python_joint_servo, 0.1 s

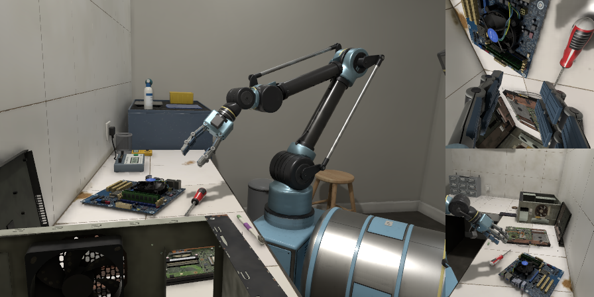R joints -63 -33 108 6 45 -52, 439 390 919, 26 66 -70, -85 -19 -48, 54. Camera -236 1256 1181, 53 -82 -21, -83 -55 4
arm.servo_j([-1.094, -0.567, 1.891, 0.097, 0.782, -0.905])
arm.gripper.move(0.054)

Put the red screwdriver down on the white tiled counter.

arm.servo_j([-1.094, -0.568, 1.891, 0.098, 0.782, -0.905])
